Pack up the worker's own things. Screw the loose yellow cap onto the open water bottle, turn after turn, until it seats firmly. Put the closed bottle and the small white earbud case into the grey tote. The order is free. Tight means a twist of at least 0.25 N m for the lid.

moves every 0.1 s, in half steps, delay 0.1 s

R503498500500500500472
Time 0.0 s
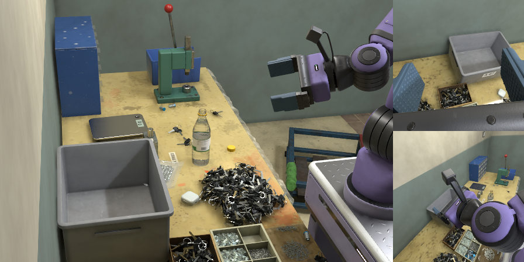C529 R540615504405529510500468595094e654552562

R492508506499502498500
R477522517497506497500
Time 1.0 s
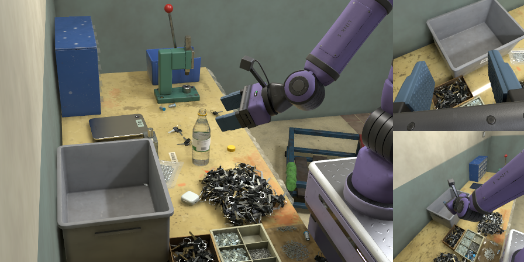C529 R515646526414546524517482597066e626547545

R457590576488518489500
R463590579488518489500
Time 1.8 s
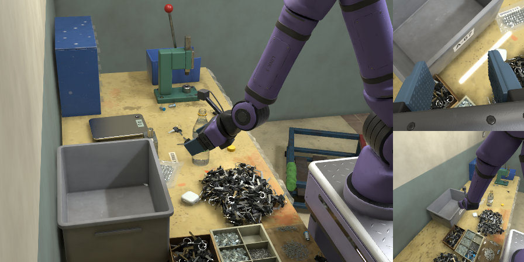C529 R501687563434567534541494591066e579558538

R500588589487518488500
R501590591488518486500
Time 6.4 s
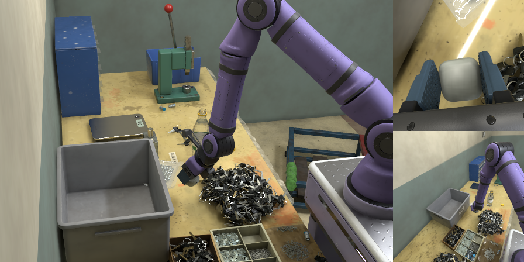C529 R496740603455582535562500579047e542598590

hold
hold
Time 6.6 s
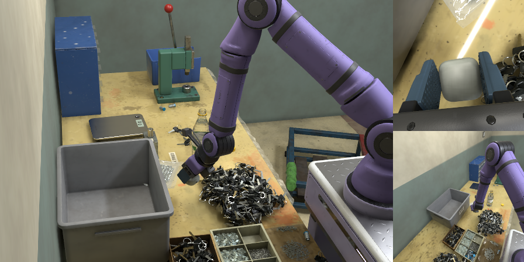C529 R496740603455582535562500579047e542597589

hold
hold
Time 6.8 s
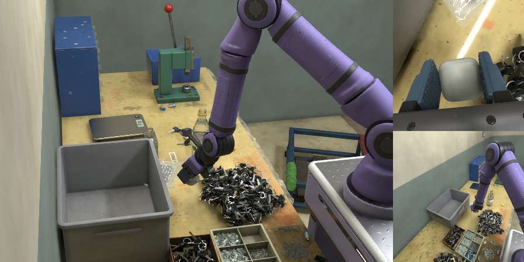C529 R496740604455582535562500579047e542597589

R503498500
hold
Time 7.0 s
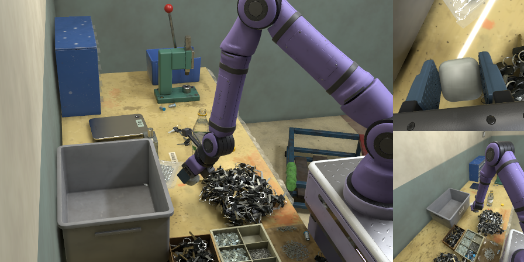C529 R496740604455582535562500579047e542597589

hold
hold
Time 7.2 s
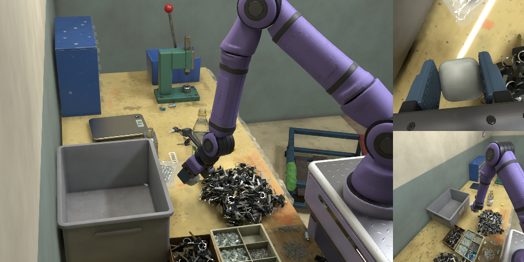C529 R496740604455582535562500579047e542598590

R502474499
R500450500501502502500
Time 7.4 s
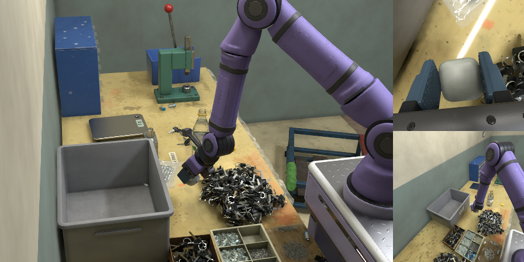C529 R496738604455582535562500579047e543596589

R495424497501504502500
R485406495500504500500
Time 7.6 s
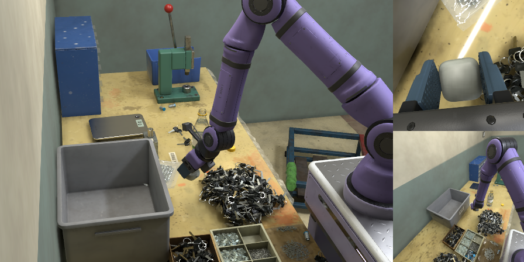C529 R496733604455582536563500578047e545593588

R471400488500506500500
R456408485500506500500e521444401
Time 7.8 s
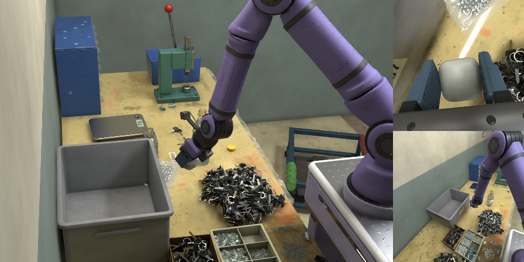C529 R493722603456582537564500577047e549585581

R435420476502506499500e502466388
R424436473502506499500e488488397
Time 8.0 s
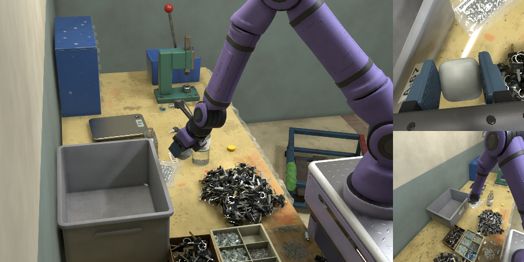C529 R488713601457582537565500576047e552579571

R431460475e481504422
R443478480500502500500e476514439
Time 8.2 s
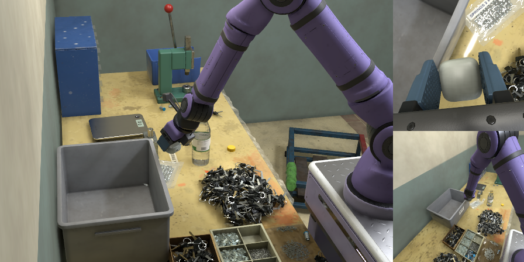C529 R479707598458582538567500575047e551577560

R448488482500504500500e473520441
R443488480501504502500e476520463
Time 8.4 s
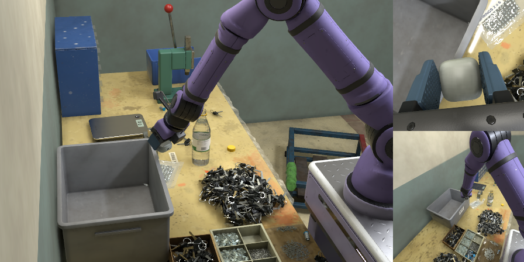C529 R473706596458582538567500574047e548578553

R431492475501504502500e477522504
R421498473500504500500e475528529
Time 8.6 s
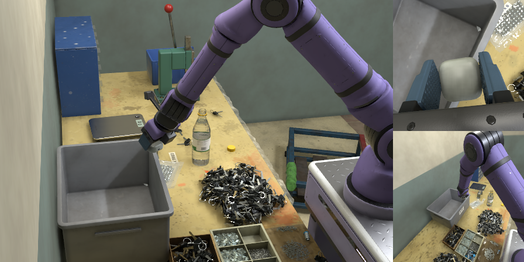C529 R463705593458582540569500573047e544582550

R413506469500504500500
R405512466500504500500
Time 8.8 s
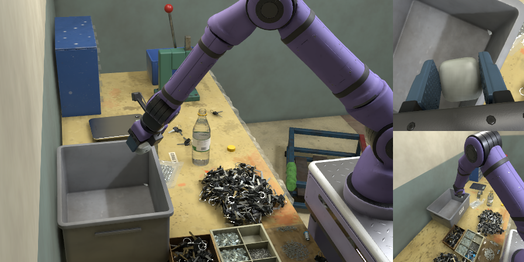C529 R456705591459582540569499572047e543584552

R407528469498504501500
R415546475498504501500
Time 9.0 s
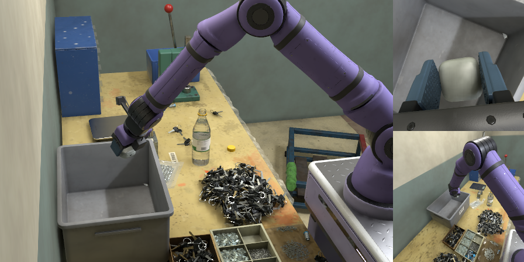C529 R445707587460582541571499571047e538589554

R432568479
R449586486
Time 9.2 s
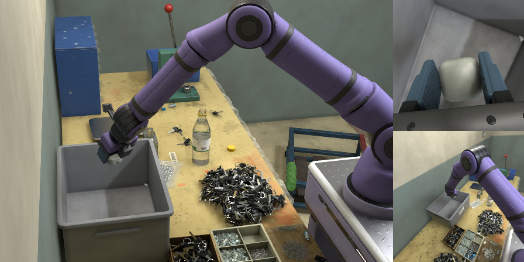C529 R436713585461582541572500570047e532597556

R471596496
R486602502
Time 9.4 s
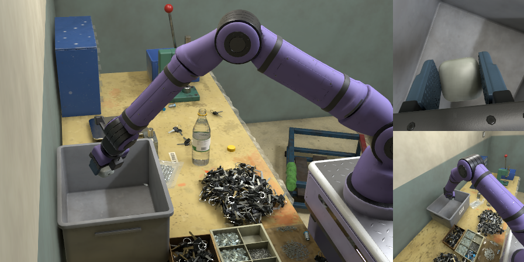C529 R431724584461582541572500570047e526607555

R494604505
R497604505
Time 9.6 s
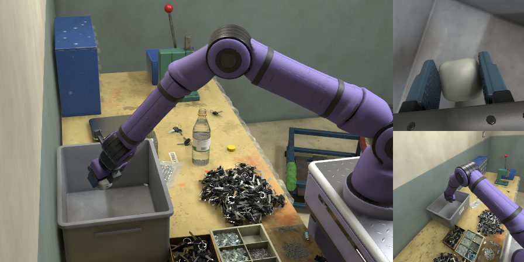C529 R430735584460582541572500570047e521616554

R498596504
R500582503501500502500
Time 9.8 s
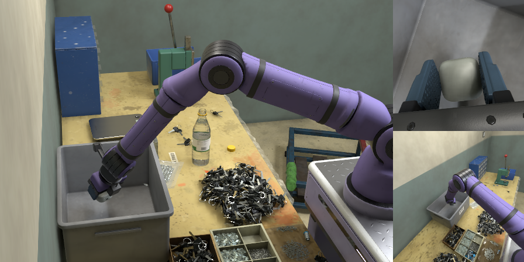C529 R429747585461582541572500570047e517625552

R500558500
R502538499
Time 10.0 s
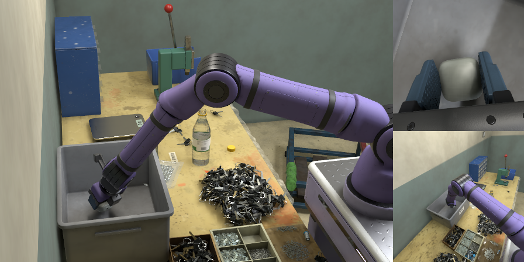C529 R429756585460582541572500569047e515633550

R501516502
R503504500500500500517
